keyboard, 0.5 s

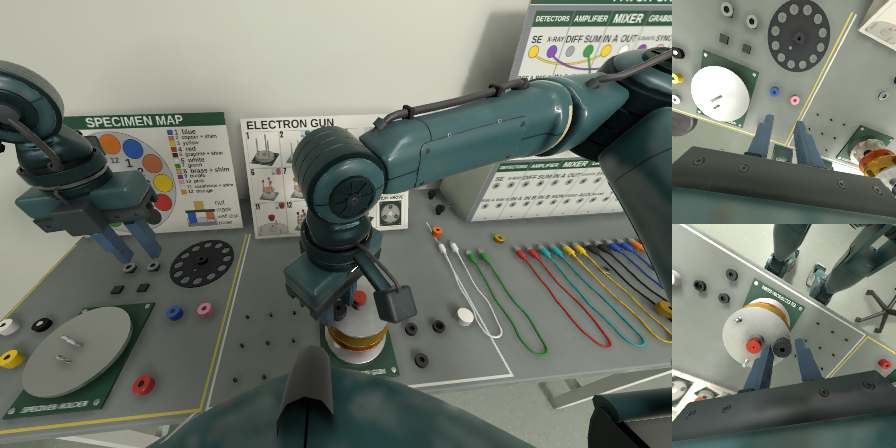R 1 308 166, 0 100 0, -68 0 -74, 31. L -299 273 237, 0 100 0, 97 0 24, 29. Base. Camera 464, 0 68 74, 100 0 0

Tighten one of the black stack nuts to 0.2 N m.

R> q12 x31
